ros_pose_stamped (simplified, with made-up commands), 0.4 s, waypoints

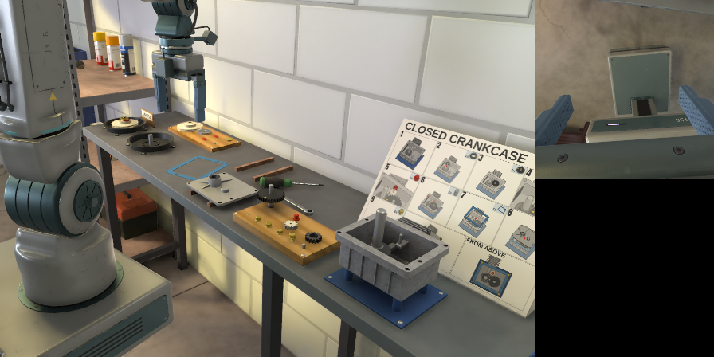R 392 86 316, 0 0 -100, 0 -100 0, 110. Base. Camera -238 -655 582, 72 57 -40, 63 -78 2
pose: {position: {x: 0.3924, y: 0.0859, z: 0.3158}, orientation: {x: 1.000, y: 0.000, z: -0.001, w: 0.000}}
gripper: {position: 0.1100}
base: {forward: 0.0000, left: 0.0000, turn_left: 0.000}

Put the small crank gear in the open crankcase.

pose: {position: {x: 0.3906, y: 0.0850, z: 0.3167}, orientation: {x: 1.000, y: 0.000, z: 0.000, w: 0.000}}
base: {forward: 0.0284, left: -0.0001, turn_left: -0.035}
